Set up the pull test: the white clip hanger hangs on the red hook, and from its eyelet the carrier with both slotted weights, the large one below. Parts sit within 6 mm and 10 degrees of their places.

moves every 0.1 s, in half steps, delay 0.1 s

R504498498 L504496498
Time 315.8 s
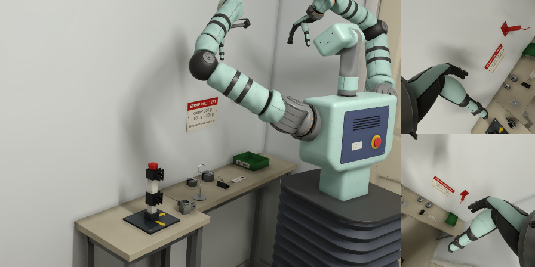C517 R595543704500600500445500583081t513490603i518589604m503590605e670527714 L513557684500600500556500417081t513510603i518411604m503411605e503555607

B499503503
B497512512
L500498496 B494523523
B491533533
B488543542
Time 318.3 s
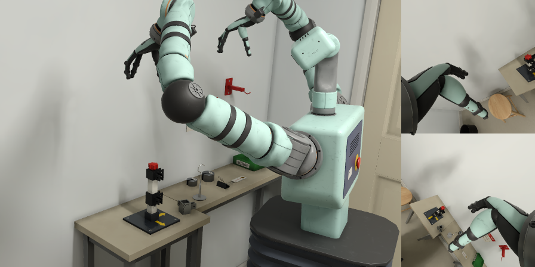C517 R526547618503600504414500551076t513495604i518583606m503584605e588528660 L464557558500600500589500453081t513510603i518411604m503411605e492555486

R508558550515518490500t500512500i500488500m500488500
R507568557517520489500t500511500i500489500m500488500
R506574560515518490500t500512500i500489500m500488500
R507578562512518489500t500514500i500489500m500488500
R506580564511516490500t500513500i500489500m500488500
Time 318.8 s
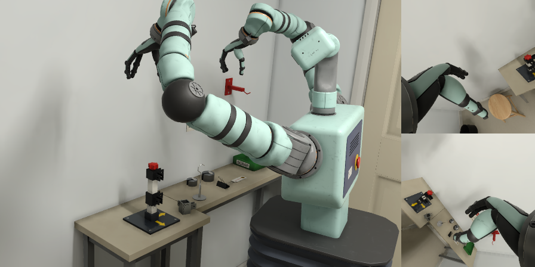C517 R528566633513598515423501564043t513511605i518567606m503567605e590532666 L464557558500600500589500453081t513510603i518411604m503411605e492555486

R507580566508514494500t500501500i500498500m500498500
R505580567505514497500t500507499i500494499m500497499
R505580565504512498500t500501500i500497500m500497500
R504580563502508499500t500504500i500495500m500495500e506550542
R501580563500506500500t500505499i500496499m500498499e509556543
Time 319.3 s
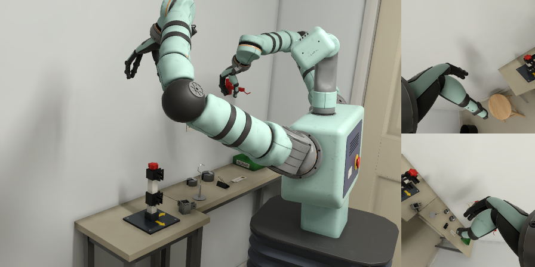C517 R528589651519597518431500573028t513519604i518559605m503559605e592544677 L464557558500600500589500453081t513510603i518411604m503411605e492555486

R498580562497506504500t501517495i500489497m500495498
R496580561497504506500t500502500i500498500m500499500
R493582560495504507500t501507498i500495499m500497500
R490584559495504507500t499492502i500506501m500501501
R487584557494502510500i500505501
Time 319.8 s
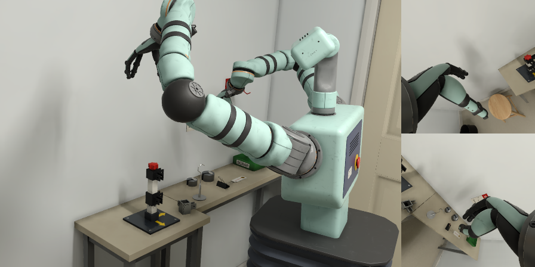C517 R526613669516598513435501576014t513528603i518553604m504556604e596559686 L464557558500600500589500453081t513510603i518411604m503411605e492555486

R484584556492500511500m500502501
R478584554492500511500t500497501
R474584550492502511500
R468584546493502513500
R463582542495502512500
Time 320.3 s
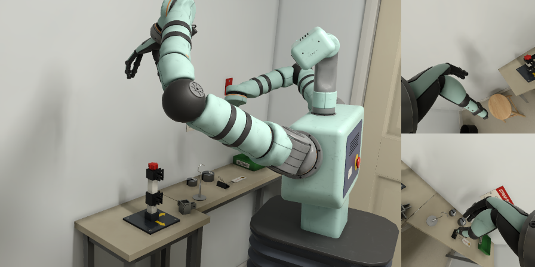C517 R518640684506600505436500577024t512521605i518558605m504558605e597573691 L464557558500600500589500453081t513510603i518411604m503411605e492555486

R462576535494502510500
R461568529496502509500
R468554521497502506500
R475538513498502505500
R484520508
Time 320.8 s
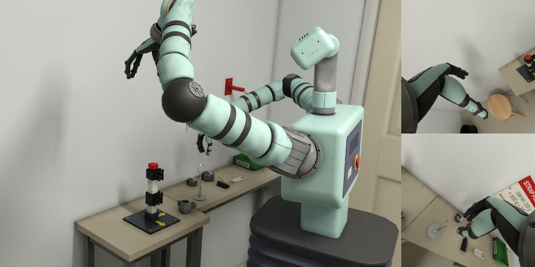C517 R509656691501600501438500578024t512521605i518558605m504558605e591584692 L464557558500600500589500453081t513510603i518411604m503411605e492555486

R493506504499502503500
R497500499
hold
hold
hold
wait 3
